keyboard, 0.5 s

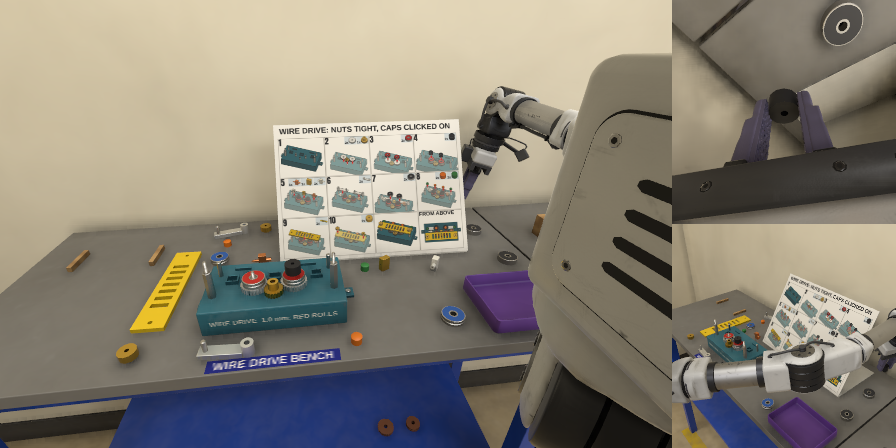R 325 332 790, -24 97 6, -24 1 -97, 26. Base. Camera 412, -1 47 88, 100 1 0

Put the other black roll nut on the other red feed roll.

> d53 r14 s67 x26
